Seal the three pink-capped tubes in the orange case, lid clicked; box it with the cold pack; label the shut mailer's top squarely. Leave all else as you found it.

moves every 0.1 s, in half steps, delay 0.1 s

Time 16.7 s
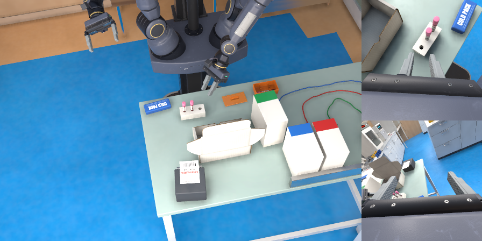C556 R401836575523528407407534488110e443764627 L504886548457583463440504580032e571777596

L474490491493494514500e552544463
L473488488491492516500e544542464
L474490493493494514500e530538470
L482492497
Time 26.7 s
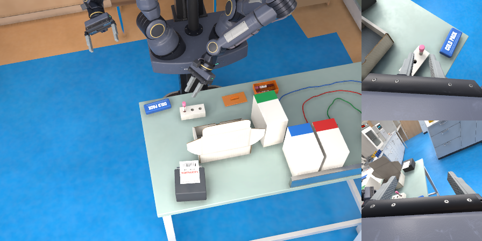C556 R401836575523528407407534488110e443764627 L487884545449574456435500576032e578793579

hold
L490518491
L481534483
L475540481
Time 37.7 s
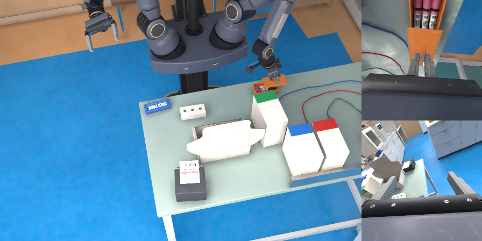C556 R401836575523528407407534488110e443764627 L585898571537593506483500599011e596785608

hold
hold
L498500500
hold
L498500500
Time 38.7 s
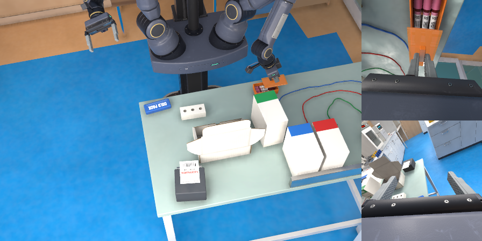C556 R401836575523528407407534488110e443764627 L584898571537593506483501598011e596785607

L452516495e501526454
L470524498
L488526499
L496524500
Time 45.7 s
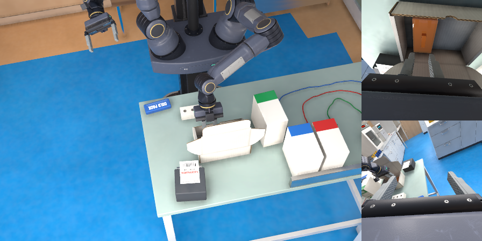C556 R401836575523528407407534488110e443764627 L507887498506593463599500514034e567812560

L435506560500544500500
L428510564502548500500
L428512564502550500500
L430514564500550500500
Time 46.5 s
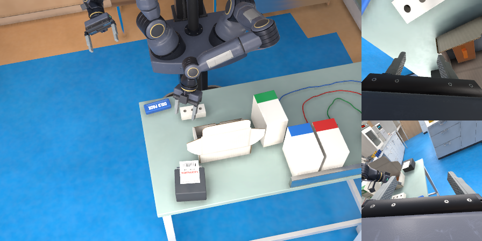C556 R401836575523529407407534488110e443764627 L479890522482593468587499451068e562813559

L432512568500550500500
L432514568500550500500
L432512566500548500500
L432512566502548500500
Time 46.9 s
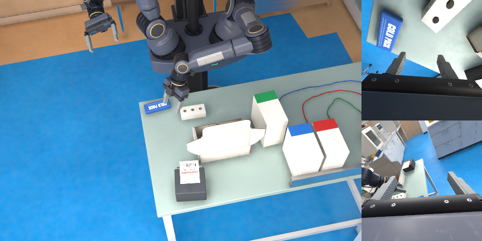C556 R401836575523528407407534488110e443764627 L464893536473593477563499423068e556817556

L432512566502548500500
L438512563500546502500
L462506544500530502500
hold
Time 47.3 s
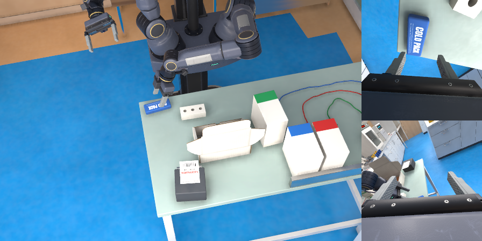C556 R401836575523529407407534488110e443764627 L450896549466593488533500406068e546822554

L500498502
hold
L502504502500500500500
L502526502
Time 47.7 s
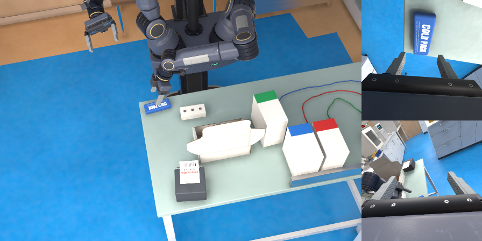C556 R401836575523528407407534488110e443764627 L448896551465593490529500404068e544823554

L502552500500502500500
L502564500e495542490
L502564500
L502550502
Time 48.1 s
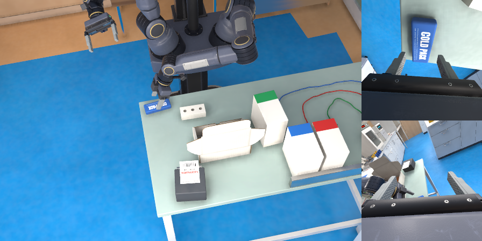C556 R401836575523528407407534488110e443764627 L448905551466593490528500404068e543828552

L502538504
L502518504
L502506502
hold
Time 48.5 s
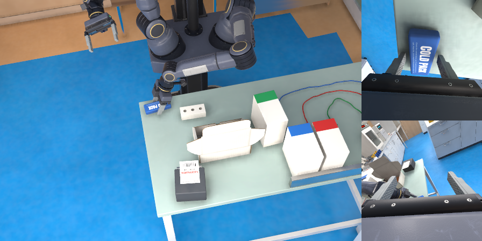C556 R401836575523529407407534488110e443764627 L448914551465593490528500404068e542833551

L502498502500500500462
hold
hold
hold
hold
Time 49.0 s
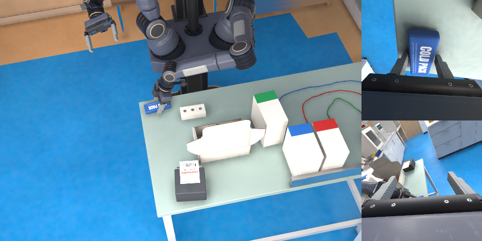C556 R401836575523528407407534488110e443764627 L448914551465593490528500404049e542833551

hold
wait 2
L508468498500496500500
L520442495500492500500
L551438481498478500500
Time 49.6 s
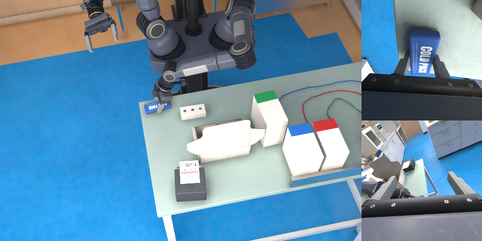C556 R400836575523528407407534488110e443764627 L449912551466593490529500404047e543832552

L582454468500462500500
L600462461500454500500e581458518
L604466460500452500500e581462522
L602466462500452500500e577460528
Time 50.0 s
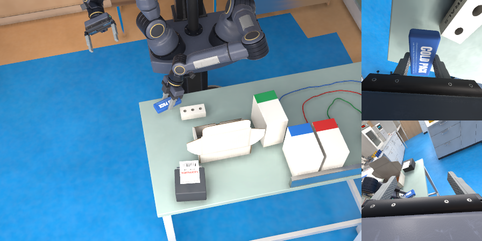C556 R401836575523528407407534488110e443764627 L463901545469593482550500414047e556822555

L604466460500452500500e572460532
L602468458500452500500e566462536
L601472451500452500500e560470535
L595482443500452498500
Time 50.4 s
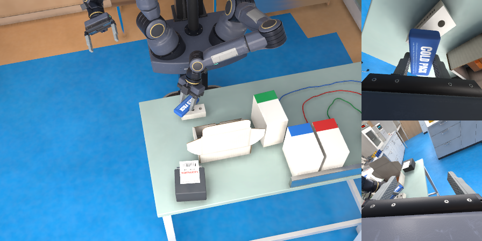C556 R401836575523528407407534488110e443764627 L485895536477593472577500436047e572813561

L592488435500450498500
L588494427500450500500
L586496423500450500500
L583498420498450500500
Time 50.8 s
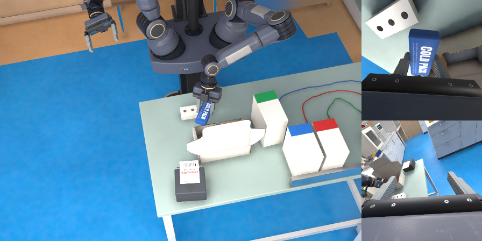C556 R401836575523528407407534488110e443764627 L504892522488594467595500468047e580810567

L583498420498450500500
L584498423498450500500e508516496
L578498430500454500500
L548498457500470500500
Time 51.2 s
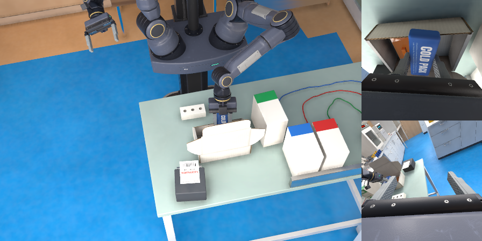C556 R401836575523528407407534488110e443764627 L522892505501593464600500504047e583812567

L519498485
hold
hold
hold
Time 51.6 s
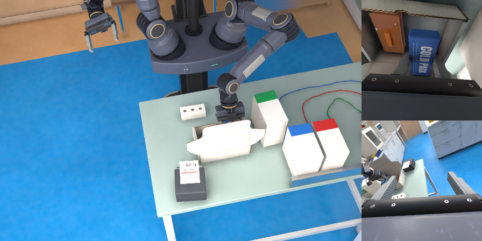C556 R401836575523528407407534488110e443764627 L529892499506594465598500518047e583813567

hold
L498498502
hold
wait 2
L500526504
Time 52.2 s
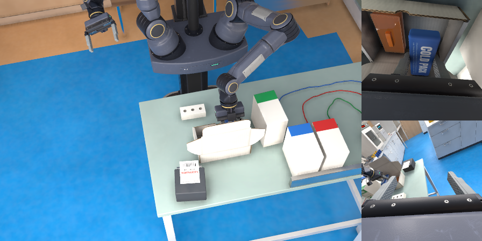C556 R401836575523528407407534488110e443764627 L528892499506594465598500517047e583813566

L500556504498502500500
L500576502
L500578502
L500564502500500500500
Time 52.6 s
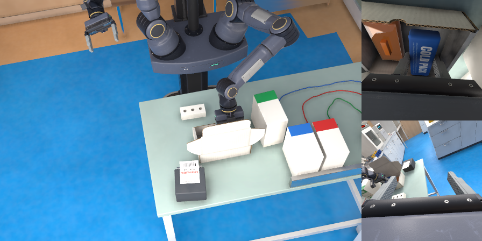C556 R401836575523529407407534488110e443764627 L528902499506593464599500517047e582818564

L502544504500500500515
L502522502
hold
hold
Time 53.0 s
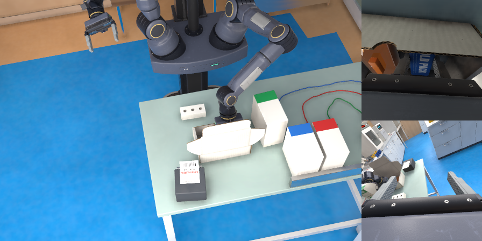C556 R401836575523528407407534488110e443764627 L528913499506593465599500516047e581823561

L500496502
hold
hold
hold
L500456508
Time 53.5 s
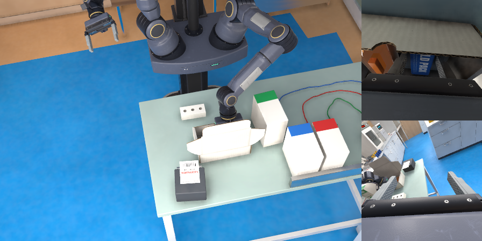C556 R401836575523528407407534488110e443764627 L528913499506593464599500517062e581823561

L499416514500498500478
L501394518502496500500e512446529
L507402516504492504500
L521410513507478510500
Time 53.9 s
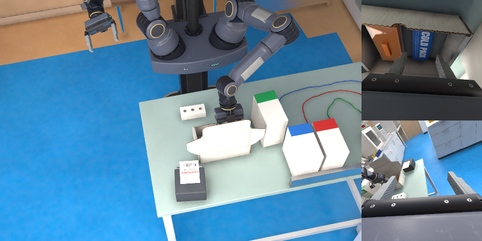C556 R401836575523528407407534488110e443764627 L528896501506594465598500518062e583815565

L535416512513466517500
L543422510515460521500
L546422509517456523500
L544424508517456523500
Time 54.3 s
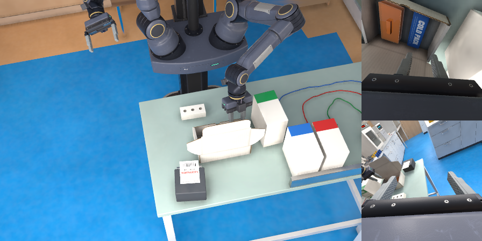C556 R401836575523528407407534488110e443764627 L536879504501597474590510542040e588807573

L544424508515456521500
L544430506515456521500
L540438502517456523500
L538458494517456523500
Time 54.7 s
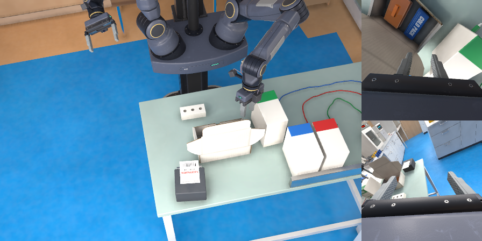C556 R401836575523528407407534488110e443764627 L544864505492599485569516570040e592803579

L535476488517456521500
L531492482515456521500
L529500478515456521500
L529510474515456523500
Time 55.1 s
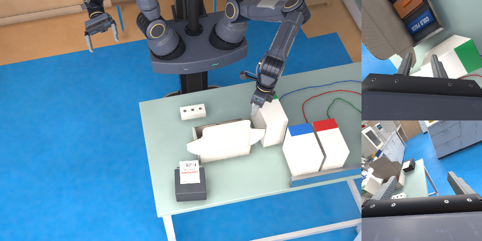C556 R401836575523528407407534488110e443764627 L551860501480598492541516590040e593805578

L528518469515456523500
L528524467515456523500
L526522467517456521500
L528522467517456521500
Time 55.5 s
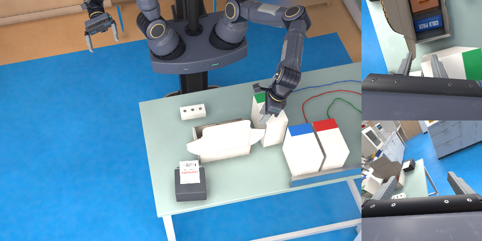C556 R401836575523528407407534488110e443764627 L557864494466594494508509599040e594812575

L524520467513458521500
L515514481507474512500
L506504494
hold
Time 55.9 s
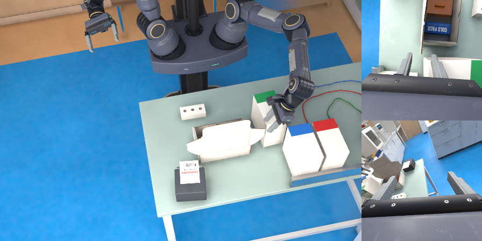C556 R401836575523529407407534488110e443764627 L562867489457590493483499599040e594819571

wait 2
R498500500
R496504496502498504500
R491510489504496508500
R487516481505496512500
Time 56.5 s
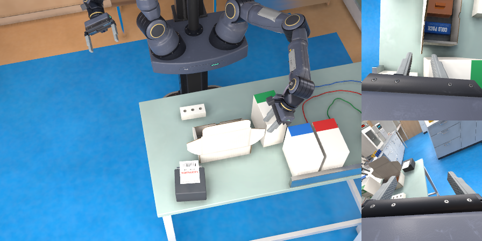C556 R400836575523529407406533487110e443764627 L562867489457590493484500599040e594819571

R484520471507494516500
R482524463509492521500
R478528457509490525500
R475532447508488529500e471502482
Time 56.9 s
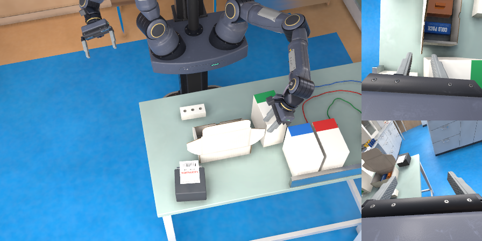C556 R397840568524536410404523484110e439764626 L562867489457590493484500599040e594819571

R476532435510486533500e469502480
R478532423508484536500e467504482
R483530413506482540500e465506482
R489528401504480542500e461508478
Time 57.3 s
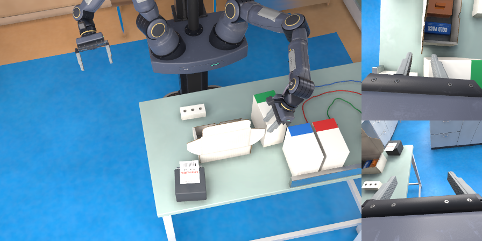C556 R393847555523548415403502475110e432765622 L562867489457590493484500599040e594819571

R498522390501480546500e461508476
R509516378497480548500
R521508369495478548500
R537498366491478546500
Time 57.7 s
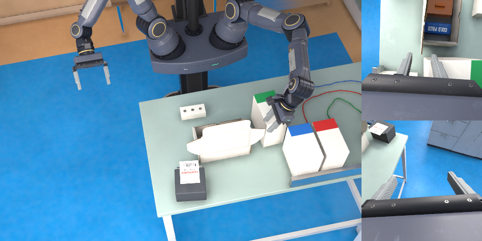C556 R392853531519556419412472460110e424767617 L562867489457590493484500599040e594819571

R556486363487480545500
R572474366486482543500e462518460
R587464373484482541500e462522458
R601454379484484537500e462524454
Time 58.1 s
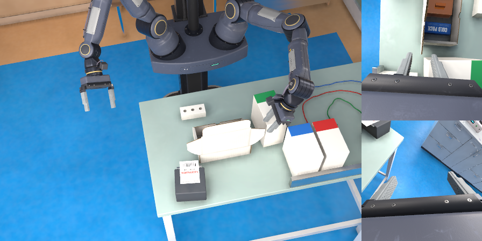C556 R403851502514555418433444451110e415770609 L562867489457590493484500599040e594819571

R616442390484486533500e467526448
R619432404482490529500e469528444
R615426416485494525500e471534438
R604432432493496522500e474540430
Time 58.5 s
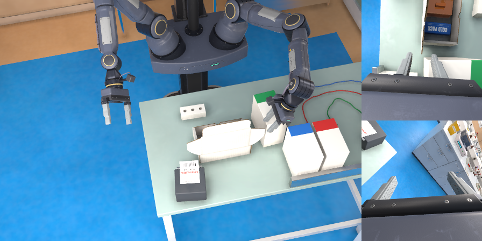C556 R425840478510548413455424454110e408775599 L562867489457590493484500599040e594819571

R586440439497500518500e478544423
R567456446505504514500e483552415
R551480451515504511500e491560409
R544504458526502507500e501566404
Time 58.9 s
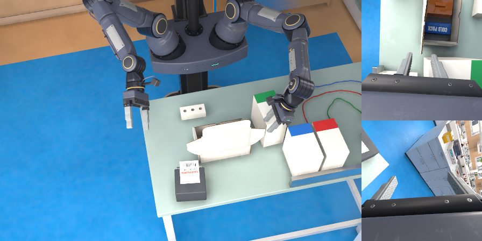C556 R444829464503548412466418454110e404784583 L562867489457590493484500599040e595819571

R542530468534498506500e511568404
R541548482542492504500e521568411
R546562497546488501500e529568417
R554568509548482499500e536566424
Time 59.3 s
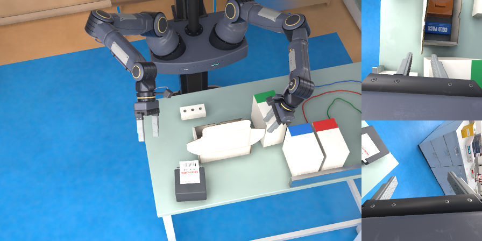C556 R453834457502568426470430435110e406798564 L562867489457590493484500599040e595819571

R559570519548476499500e540564434
R560568529546472497500e543562440
R560564535544470494500e543560450
R558558541540470492500e545554454
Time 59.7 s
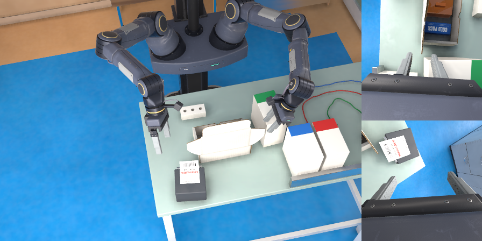C556 R465849460513589455483458411110e413811550 L562867489457590493484500599040e595819571

R554550543539470490500e542550462
R548542543533472490500e540544466
R542534538529474492500e539538474
R534528536522478493500e533530480
